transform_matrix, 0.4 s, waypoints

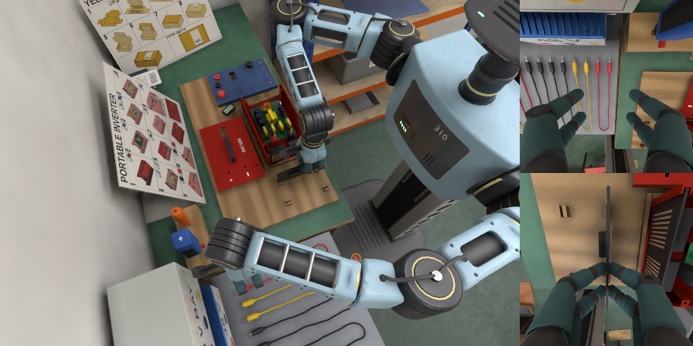R 332 -117 75, 0 2 -100, 2 -100 -2, 0, tips 19 -5 130, 19 7 131, -19 7 130, -19 -6 130. L 601 117 182, 0 0 -100, 2 -100 0, 60, tips 19 38 131, 19 -38 131, -19 -38 131, -19 37 131. Base. Camera 563 249 896, -9 -43 -90, -94 33 -6
right matrix: 1.000 0.024 -0.002 0.332 0.025 -1.000 0.017 -0.117 -0.001 -0.017 -1.000 0.075; gripper: 0.000; thumb: 0.019 -0.005 0.130; index: 0.019 0.007 0.131; middle: -0.019 0.007 0.130; ring: -0.019 -0.006 0.130
left matrix: 1.000 0.018 0.000 0.601 0.018 -1.000 0.003 0.117 0.001 -0.003 -1.000 0.182; gripper: 0.060; thumb: 0.019 0.038 0.131; index: 0.019 -0.038 0.131; middle: -0.019 -0.038 0.131; ring: -0.019 0.037 0.131
base: 0.000 0.000 0.000

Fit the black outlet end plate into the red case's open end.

right matrix: 1.000 0.023 -0.002 0.333 0.023 -1.000 0.014 -0.130 -0.002 -0.014 -1.000 0.153; thumb: 0.019 0.016 0.117; index: 0.019 -0.024 0.109; middle: -0.019 -0.023 0.109; ring: -0.019 0.023 0.110
left matrix: 1.000 0.018 0.000 0.601 0.018 -1.000 0.002 0.117 0.000 -0.002 -1.000 0.182
